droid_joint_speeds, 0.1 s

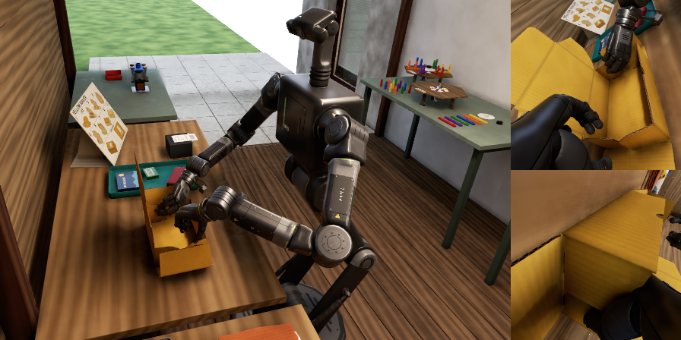R joints 17 38 -45 99 31 -21 -74, 509 -136 853, 91 -5 -41, -1 99 -16, 0, tips 17 38 124, 25 51 125, 6 50 124, -10 43 56, -22 41 51. L joints 32 44 -38 108 69 -59 -29, 453 139 940, 19 -9 -98, -40 90 -16, 39, tips 15 -20 124, 23 -74 125, 6 -74 125, -10 -40 66, -22 -39 59. Torso joints 373. Base. Camera 656 1136 1728, -33 -81 -48, -94 35 5

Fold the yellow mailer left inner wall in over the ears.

[0.00, 0.00, 0.00, 0.00, 0.01, 0.01, 0.00, 1.00, 0.000, 0.000, 0.000, 0.000, 0.000, 0.000, 0.000, 0.000, 0.000, 0.000, 0.000, 0.000, 0.000, 0.000, 0.000, -0.33, 0.35, 0.55, -0.46, 1.28, 0.12, -0.87, 0.60, 0.000, 0.000, 0.000, 0.000, 0.000, 0.000, 0.000, 0.000, 0.000, 0.000, 0.000, 0.000, 0.000, 0.000, 0.000, 0.000, 0.000, 0.000, 0.00]
